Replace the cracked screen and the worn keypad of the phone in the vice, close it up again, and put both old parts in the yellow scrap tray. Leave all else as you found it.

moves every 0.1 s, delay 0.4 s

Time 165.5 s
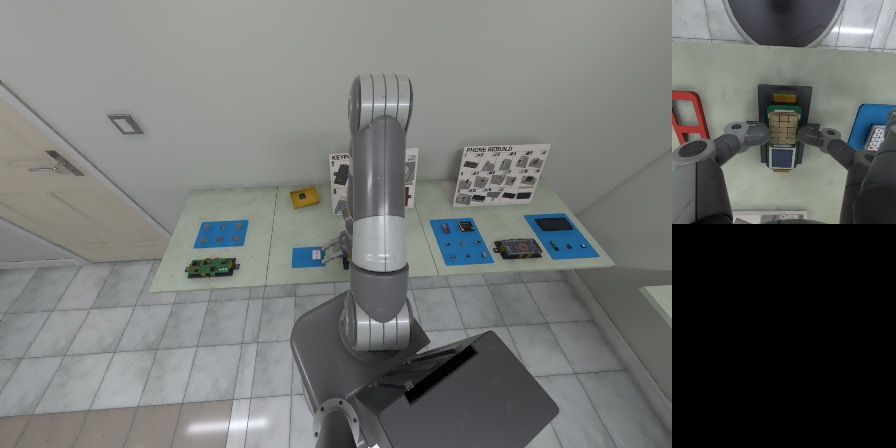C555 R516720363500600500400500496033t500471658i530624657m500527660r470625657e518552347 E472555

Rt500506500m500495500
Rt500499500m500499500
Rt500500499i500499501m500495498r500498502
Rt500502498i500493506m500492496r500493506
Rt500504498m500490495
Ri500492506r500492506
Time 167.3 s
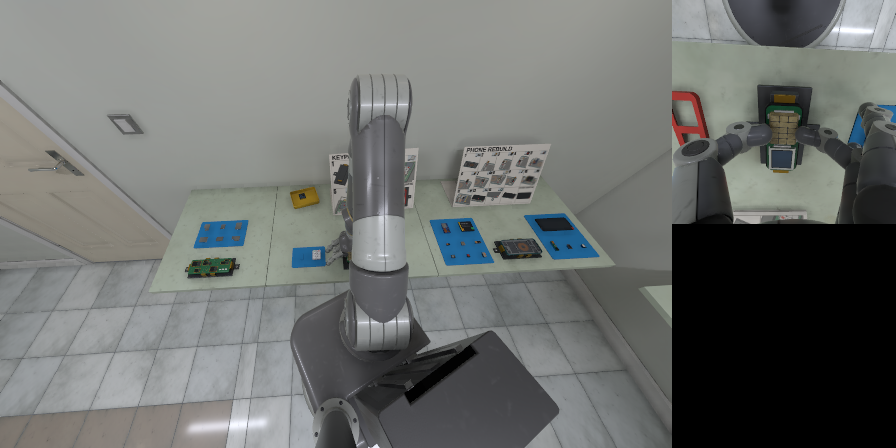C555 R516720363500600501400500496026t500474658i530599675m500524660r470599675e518552348 E472555

hold
R500499500
R500498500
R500497500
R500497500
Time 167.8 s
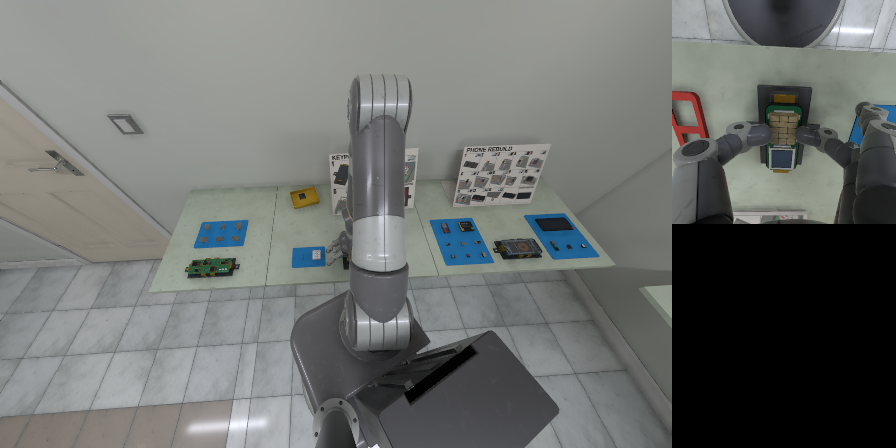C555 R516720363500600501400500496026t500474658i530598675m500523660r470598676e518552347 E472555

R500497500
R500496500
R500496499
R501496499
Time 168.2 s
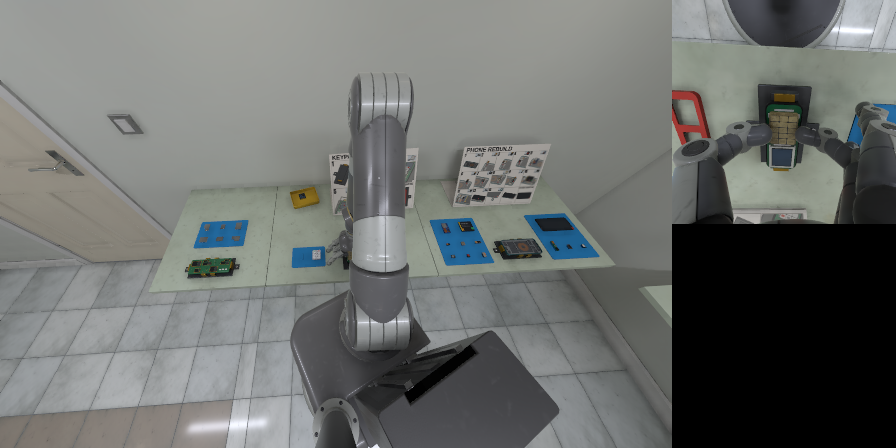C555 R516719363500600501400500496026t500474658i530598675m500523660r470598676e518552347 E472555

R501497499
hold
hold
hold
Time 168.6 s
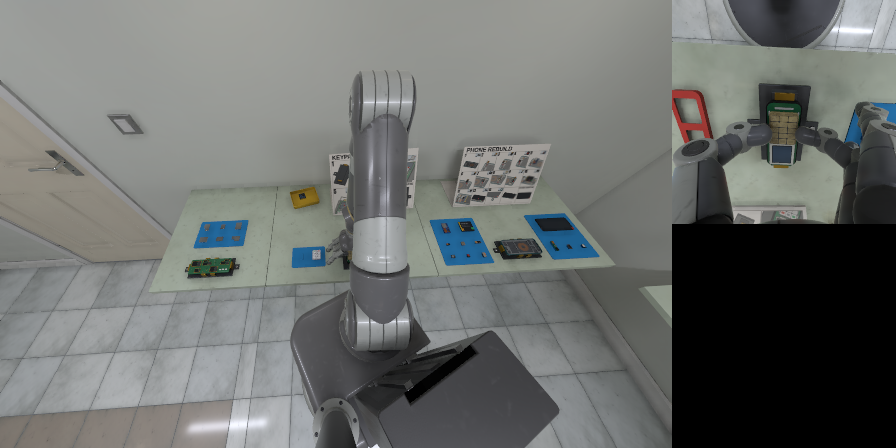C555 R516717362500600501400500496026t500474658i530598675m500523660r470598676e518550345 E472555

R500494500
R499488501
R496482504
R492481509
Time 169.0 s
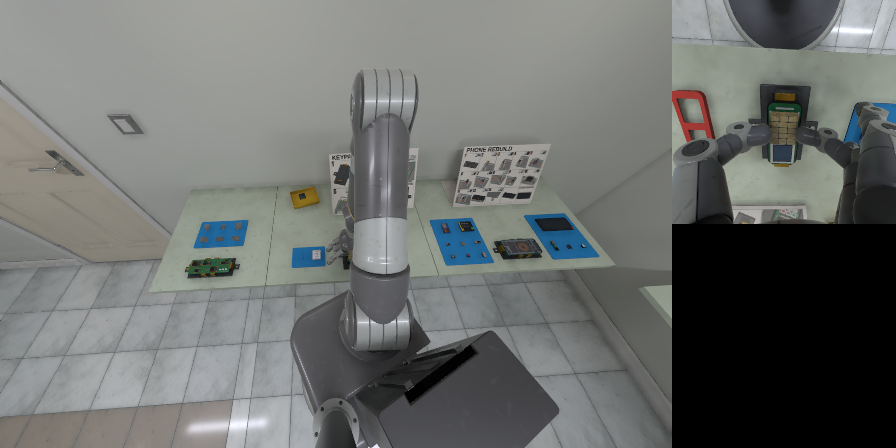C555 R516717362500600501400500496026t500474658i530598675m500523660r470598676e519550345 E472555

R484487518500498501500e493494493
R477495525500496502500
R469499531500496502500
R465499534500496502500
